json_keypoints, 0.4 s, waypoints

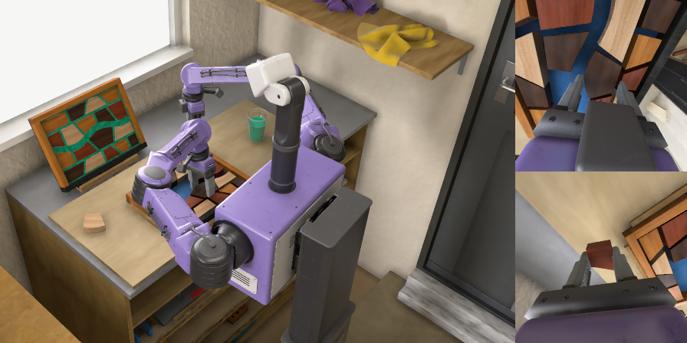R 622 -340 99, 0 0 -100, -86 51 0, 40. L 432 -157 55, -13 1 -99, -99 9 13, 63. Base. Camera -550 1019 1457, 42 -63 -65, -81 -59 5
{"right": {"points": [622.2, -340.4, 218.7, 648.1, -355.4, 98.6, 596.2, -324.6, 98.7]}, "left": {"points": [448.0, -158.5, 174.1, 391.4, -153.5, 60.5, 473.0, -161.0, 49.7]}, "base": [0.0, 0.0, 0.000]}

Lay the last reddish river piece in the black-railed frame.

{"right": {"points": [607.5, -300.5, 218.7, 635.1, -308.1, 98.7, 579.7, -292.4, 98.7]}, "left": {"points": [444.0, -139.0, 200.7, 397.4, -134.1, 82.7, 479.6, -142.7, 78.9]}, "base": [-0.2, 0.0, 0.000]}
